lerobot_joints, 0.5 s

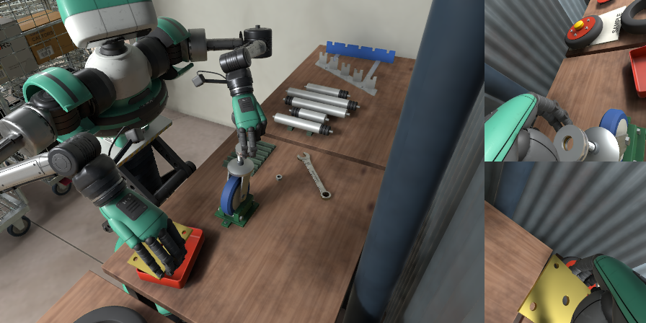R joints 87 82 -59 109 -101 77 -153, 504 -376 256, 0 0 -100, 100 0 0, 69, tips 15 4 124, 21 90 125, 4 86 125, -13 92 122, -28 89 109. L joints 94 39 -73 115 73 -73 33, 462 -3 212, 0 0 -100, -72 69 0, 43, tips 15 -15 124, 24 -73 126, 6 -74 125, -10 -42 56, -21 -41 51. Torso joints 237. Base. Camera 852 -610 772, -42 64 -64, 86 51 -6
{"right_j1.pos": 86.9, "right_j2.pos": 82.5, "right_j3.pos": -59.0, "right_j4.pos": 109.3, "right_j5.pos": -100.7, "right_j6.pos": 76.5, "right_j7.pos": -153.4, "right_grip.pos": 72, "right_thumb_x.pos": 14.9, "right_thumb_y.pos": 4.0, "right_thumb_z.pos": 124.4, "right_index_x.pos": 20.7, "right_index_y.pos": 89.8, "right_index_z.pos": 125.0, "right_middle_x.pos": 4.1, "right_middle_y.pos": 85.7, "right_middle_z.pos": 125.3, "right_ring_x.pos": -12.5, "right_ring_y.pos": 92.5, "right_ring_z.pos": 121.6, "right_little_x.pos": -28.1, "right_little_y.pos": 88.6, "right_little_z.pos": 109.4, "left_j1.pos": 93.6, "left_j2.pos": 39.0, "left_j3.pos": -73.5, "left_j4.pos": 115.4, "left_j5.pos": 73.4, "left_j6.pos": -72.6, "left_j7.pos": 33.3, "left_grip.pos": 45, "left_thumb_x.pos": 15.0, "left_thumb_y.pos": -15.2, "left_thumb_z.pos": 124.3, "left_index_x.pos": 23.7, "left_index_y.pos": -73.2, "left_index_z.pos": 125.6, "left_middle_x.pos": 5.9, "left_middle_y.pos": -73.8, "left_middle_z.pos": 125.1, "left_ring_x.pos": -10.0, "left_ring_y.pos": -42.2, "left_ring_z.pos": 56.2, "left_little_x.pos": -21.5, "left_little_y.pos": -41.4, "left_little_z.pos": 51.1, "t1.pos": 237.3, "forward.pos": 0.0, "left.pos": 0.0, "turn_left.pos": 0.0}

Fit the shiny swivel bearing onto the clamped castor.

{"right_j1.pos": 86.9, "right_j2.pos": 82.5, "right_j3.pos": -58.9, "right_j4.pos": 109.3, "right_j5.pos": -100.7, "right_j6.pos": 76.6, "right_j7.pos": -153.4, "right_grip.pos": 56, "right_thumb_x.pos": 15.8, "right_thumb_y.pos": 28.3, "right_thumb_z.pos": 122.5, "right_index_x.pos": 20.9, "right_index_y.pos": 75.6, "right_index_z.pos": 126.1, "right_middle_x.pos": 4.0, "right_middle_y.pos": 85.0, "right_middle_z.pos": 125.2, "right_ring_x.pos": -12.5, "right_ring_y.pos": 88.7, "right_ring_z.pos": 121.5, "right_little_x.pos": -28.3, "right_little_y.pos": 91.1, "right_little_z.pos": 108.5, "left_j1.pos": 93.3, "left_j2.pos": 38.9, "left_j3.pos": -73.1, "left_j4.pos": 117.8, "left_j5.pos": 73.8, "left_j6.pos": -73.0, "left_j7.pos": 34.3, "left_grip.pos": 30, "left_thumb_x.pos": 17.1, "left_thumb_y.pos": -38.1, "left_thumb_z.pos": 120.3, "left_index_x.pos": 23.1, "left_index_y.pos": -61.6, "left_index_z.pos": 123.1, "left_middle_x.pos": 6.3, "left_middle_y.pos": -63.6, "left_middle_z.pos": 121.9, "left_ring_x.pos": -10.4, "left_ring_y.pos": -41.7, "left_ring_z.pos": 56.6, "left_little_x.pos": -20.7, "left_little_y.pos": -40.7, "left_little_z.pos": 51.9, "t1.pos": 237.3, "forward.pos": 0.1, "left.pos": 0.1, "turn_left.pos": 0.0}
